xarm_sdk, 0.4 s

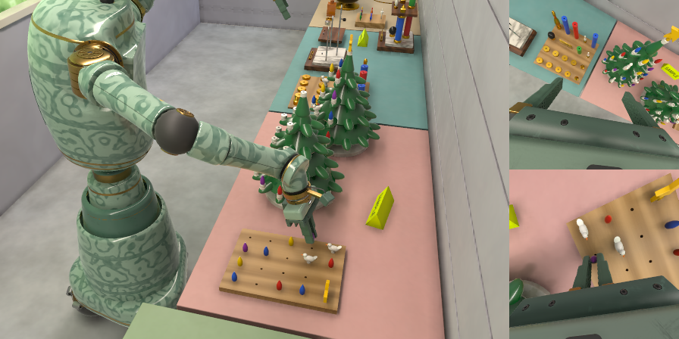R 593 -441 55, 27 -14 -95, -48 -88 -1, 12. L 599 278 404, 50 -4 -87, -6 -100 1, 110. Base. Camera 399 -1304 901, 5 81 -59, 100 -6 -1
right.set_servo_cartesian([592.6, -441.3, 54.8, -179.5, -17.9, -28.6])
right.set_gripper_position(94)
left.set_servo_cartesian([599.2, 278.2, 403.7, 179.5, -29.9, -3.2])
left.set_gripper_position(850)
base.move(0.0, 0.0, 0.0)

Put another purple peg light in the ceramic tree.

right.set_servo_cartesian([547.7, -399.0, 95.7, -179.5, -18.0, -32.7])
right.set_gripper_position(47)
left.set_servo_cartesian([598.9, 278.3, 403.8, 179.4, -29.9, -3.2])
